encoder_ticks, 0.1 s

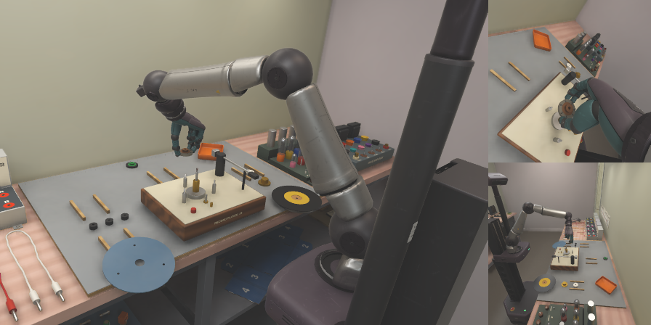R joints -21 36 -4 70 145 -81 -75, 612 62 209, 0 0 -100, 18 -98 0, 38, tips 15 20 124, 23 72 125, 7 73 125, -10 43 56, -22 42 51. Torso joints 671. Base. Camera -223 631 637, 65 -64 -41, -66 -74 11
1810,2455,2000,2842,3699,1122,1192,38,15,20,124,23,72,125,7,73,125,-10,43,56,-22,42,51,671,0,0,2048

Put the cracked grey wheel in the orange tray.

1810,2453,2000,2844,3699,1122,1192,23,16,33,122,23,66,124,6,67,124,-10,43,56,-21,41,51,671,51,8,2048
